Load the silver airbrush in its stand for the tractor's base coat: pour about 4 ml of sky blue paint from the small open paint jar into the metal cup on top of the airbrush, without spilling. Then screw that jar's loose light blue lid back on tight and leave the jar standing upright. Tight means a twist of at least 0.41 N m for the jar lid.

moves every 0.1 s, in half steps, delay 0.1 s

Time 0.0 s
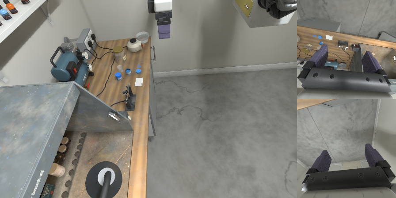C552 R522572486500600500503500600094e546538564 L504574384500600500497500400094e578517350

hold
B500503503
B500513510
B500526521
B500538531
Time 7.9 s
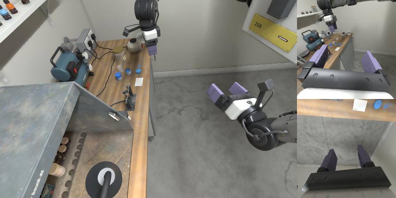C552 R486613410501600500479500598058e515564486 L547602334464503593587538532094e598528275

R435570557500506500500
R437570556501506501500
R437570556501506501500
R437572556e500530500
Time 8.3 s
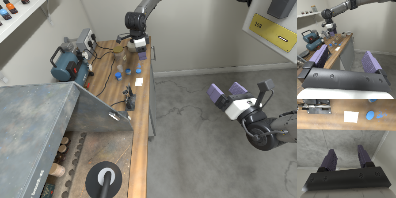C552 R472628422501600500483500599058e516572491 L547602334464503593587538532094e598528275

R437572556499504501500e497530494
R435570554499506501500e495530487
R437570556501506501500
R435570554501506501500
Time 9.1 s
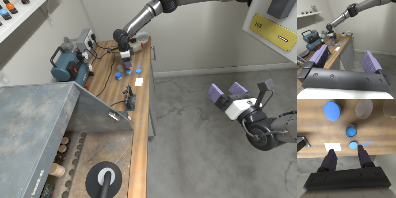C552 R446658446501600500491500600058e514587483 L547602334464503593587538532094e598528275

R478522515
R488510507500502500500
R493506502500502500500
R497502500
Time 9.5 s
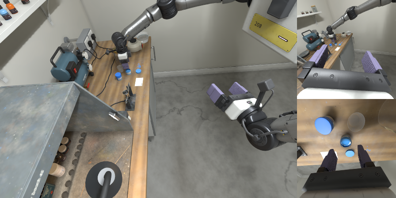C552 R441664450500600500494500600058e513592477 L547602334464503593587538532094e598528275

hold
hold
hold
hold
L500498494499498501500
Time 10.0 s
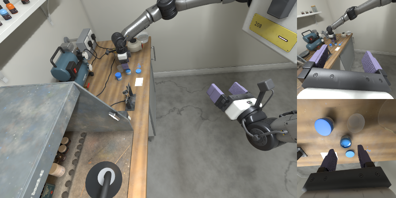C552 R440664450500600500495500600058e513592477 L547602334464503593587538532094e598528275

L498496482496492502500
L496496466494486503500
L496494452495480506500
L497492439492472509500
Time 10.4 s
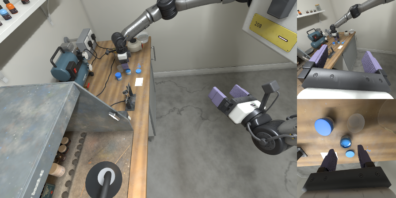C552 R440664450500600500495500600058e513592477 L547601329457505590583541537094e601527274

L500490426490468507500
L506492415490464507500
L510496408492458509500e596510464
L517500406493456507500e608522461
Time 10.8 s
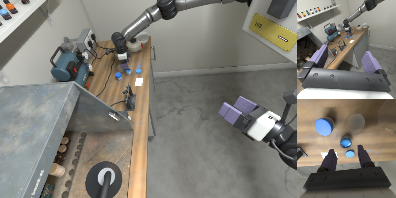C552 R440664450500600500495500600058e513592477 L547600312436507576569548554094e616526268

L525506406496456504500e611530464
L530514410499456501500e609540468
L533526421501456499500e607556471
L535536434506458497500e604568474
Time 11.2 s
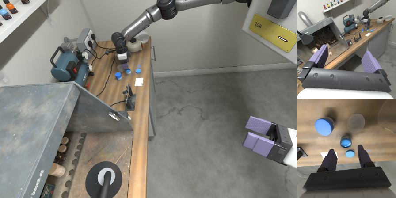C552 R440664450500600500495500600058e513592477 L553602292414507551547552572094e639532261

L534546452510464495500e595582477
L529556472514470494500e583596482
L521562495517476491500e567602487
L513564518520484491500e552608491
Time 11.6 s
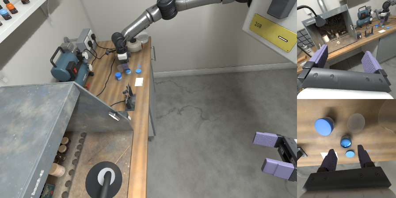C552 R440664450500600500495500600058e513592477 L560613283404508528529543585094e659549256

L504562539522492491500e535610495
L495558558522500491500e518610498
L488550574522506491500e504606501
L484540584521510492500e493600504
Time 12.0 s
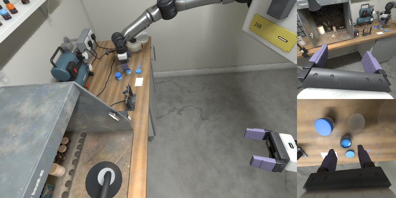C552 R440664450500600500495500600058e513592477 L560626293404510526528527592094e668573255

L482530590517514494500e480590506
L483522588515518495500e473578508
L486514585514520497500e469564507
L488508580511518497500e469554507
